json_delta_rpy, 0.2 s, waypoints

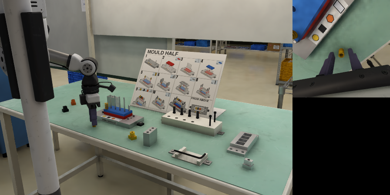R 574 45 27, 0 0 -100, -70 -71 0, 36. Base. Camera -283 -599 452, 86 41 -30, 42 -91 -2

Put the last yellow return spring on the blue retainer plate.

{"arm": {"position": {"x": -0.5, "y": -0.5, "z": -3.5}, "rotation": {"roll": 0.0, "pitch": -0.1, "yaw": 0.0}}, "base": {"forward": 0.3, "left": -0.1, "turn_left": 0.0}}
